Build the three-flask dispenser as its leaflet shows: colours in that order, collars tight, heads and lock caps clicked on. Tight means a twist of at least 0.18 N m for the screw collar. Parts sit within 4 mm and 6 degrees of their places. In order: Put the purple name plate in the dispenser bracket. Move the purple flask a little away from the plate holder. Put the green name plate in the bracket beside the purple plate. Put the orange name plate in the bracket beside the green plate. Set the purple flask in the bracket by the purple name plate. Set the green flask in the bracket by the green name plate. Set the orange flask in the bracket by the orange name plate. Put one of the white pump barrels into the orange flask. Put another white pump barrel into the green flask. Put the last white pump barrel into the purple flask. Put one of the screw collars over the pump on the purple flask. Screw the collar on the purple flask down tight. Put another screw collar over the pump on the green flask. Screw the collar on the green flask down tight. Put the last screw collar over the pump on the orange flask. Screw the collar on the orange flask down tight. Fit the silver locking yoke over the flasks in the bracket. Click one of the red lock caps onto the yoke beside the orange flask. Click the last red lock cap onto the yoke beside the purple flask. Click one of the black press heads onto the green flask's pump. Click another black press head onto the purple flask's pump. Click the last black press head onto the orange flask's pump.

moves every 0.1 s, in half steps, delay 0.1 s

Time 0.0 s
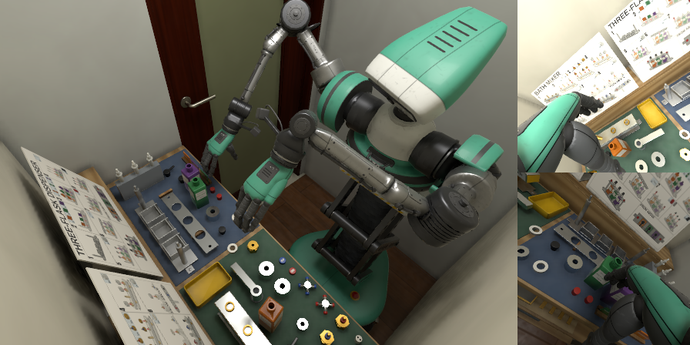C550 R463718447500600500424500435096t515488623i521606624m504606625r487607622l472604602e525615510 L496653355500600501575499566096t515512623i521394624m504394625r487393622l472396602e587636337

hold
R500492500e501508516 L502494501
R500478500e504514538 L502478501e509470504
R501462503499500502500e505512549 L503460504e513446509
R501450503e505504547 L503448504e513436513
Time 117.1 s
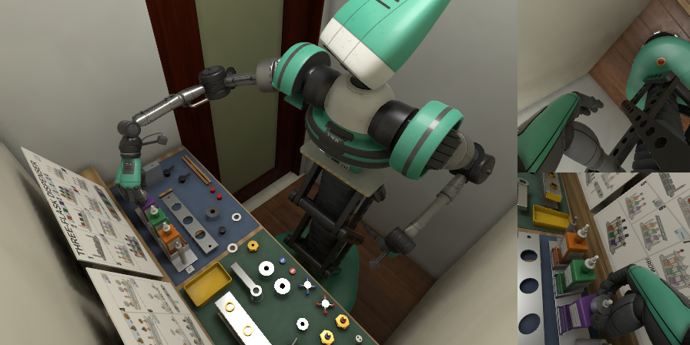C550 R401714409500600501506501400027t515525625i523567626m506567626r490540566l479539559e458661487 L600755392475556579436429530096t515512623i521394624m504394625r487393622l472396602e658683414

R502498501500480500500t501516496i499493498m500493497r500500498l500500499
Rt502528490i499490496m499487495r500500497l500500497
Rt503532488i498486496m499485494
Rr500500497
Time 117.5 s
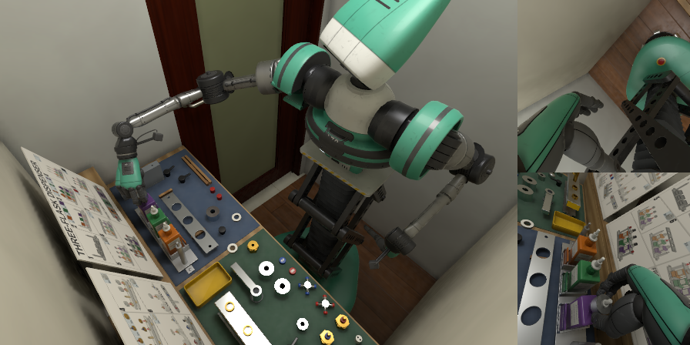C550 R401713409500600501515501401023t516528624i524566625m506566625r490540563l479539557e457661485 L600755392475556579436429530096t515512623i521394624m504394625r487393622l472396602e658683414

Rt502529489i498485495m500484494r500500497l501501498
Rt501524492i498487496m500486495l501501498
R497498501t500520494i499489497m500488496r500500497l501501498
Ri498490497l500500498
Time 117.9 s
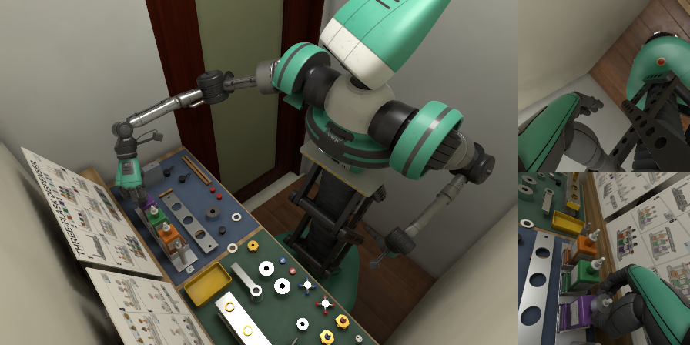C550 R401713409500600501515501401024t516528624i524565625m506566625r490540560l479540555e457661485 L600755392475556579436429530096t515512623i521394624m504394625r487393622l472396602e658683414

Rr500501497l500500498
Rm500489496l500500498
hold
R500500500500502500500
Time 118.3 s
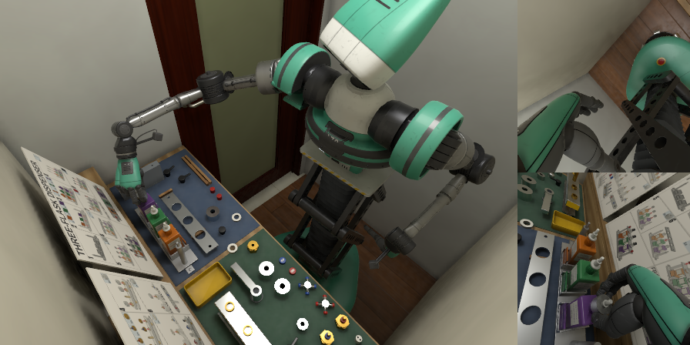C550 R400713409500600501515501401024t515527624i523565625m506566625r490541557l479540552e457661485 L600755392475556579436429530096t515512623i521394624m504394625r487393622l472396602e658683414

R500500500502528501500t501522493r499501499l500501499
R500498500502564501500e511480562
R504498501500584500500
R504498501499588502500t502524492i499489497m499488495r500501499l500501499
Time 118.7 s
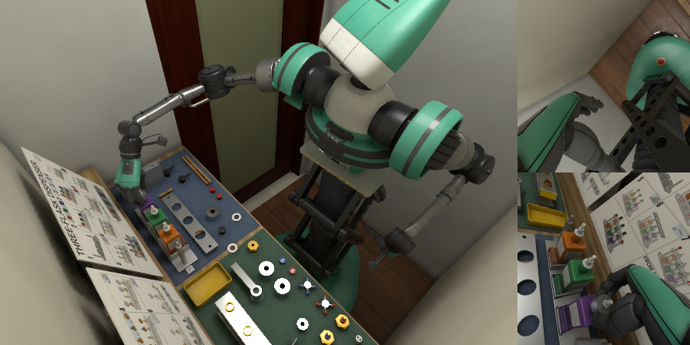C550 R400713409500600502469502405024t514527624i523565625m506566625r490542557l478541551e459658494 L600755392475556579436429530096t515512623i521394624m504394625r487393622l472396602e658683414

R502500501499586502500t503527490i499488496m499486494
R501500498500586500500t504530489i498486496m499485494r500501499
R501500498500588500500t504530488
R500498500500594500500m500485494r500501500
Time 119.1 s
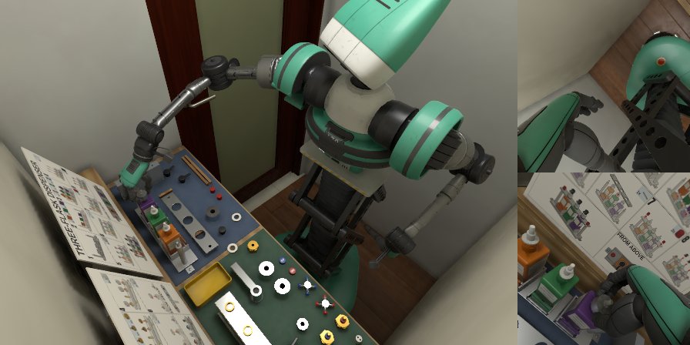C550 R400713409500600502423501436023t514528624i524565625m505566625r490543556l478542551e460657498 L600755392475556579436429530096t515512623i521394624m504394625r487393622l472396602e658683414

R500500500500602500500i498486495
R500500500502608501500
R500498500502610501500
R501498498502612501500
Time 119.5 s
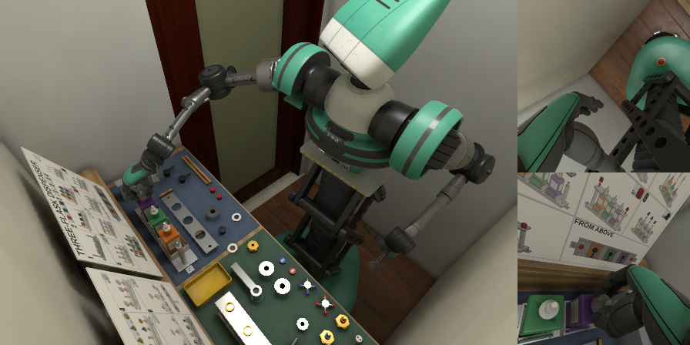C550 R400713409499600501400499507023t515528624i524565625m506566625r490543556l478542551e458663487 L600755392475556579436430530096t515512623i521394624m504394625r487393622l472396602e658683414

R501500498503612499500
R503500499503610499500
R503500499503608499500t503527491i498487496m500486495
R504500500503588499500t501513497i499494499m500493498
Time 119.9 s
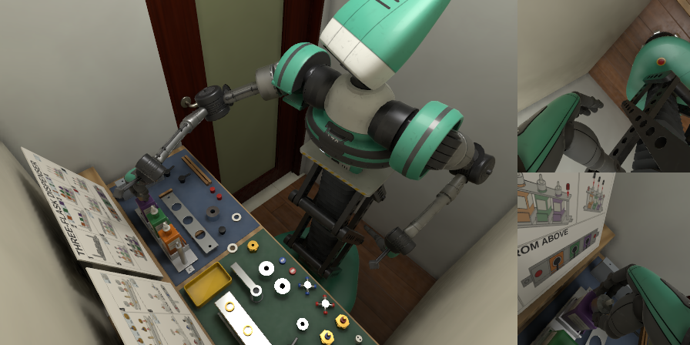C550 R400713409499600501436499577023t515528624i524565625m506566625r490543556l478542551e458667464 L600755392475556579436430530096t515512623i521394624m504394625r487393622l472396602e658683414

R504500500501556498500t500499500i500501500m499500500
R502500501501502498500m500501500e498494499
R501498503501446498500t500499500i500502500m500502500e489498558
R501498503500412500500t500499500i500502500m500502500
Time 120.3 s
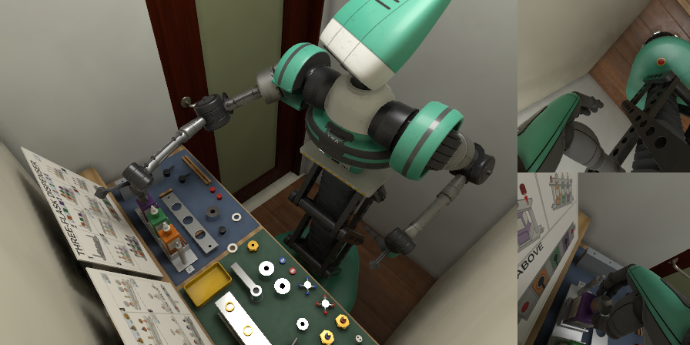C550 R400713408500600502433499575028t515525624i524567625m506568626r490543556l478542551e458667462 L600755392475556579436429530096t515512623i521394624m504394625r487393622l472396602e658683414

R501500503500398500500t500497500i500504500m500504500
R502500501501392498500t500495500i500505500m500504500r500498503l500498503
R502500501499392497500t501497500r500497504l500499503e502472603
R500500500499392497500i500502500r500499505l501498506
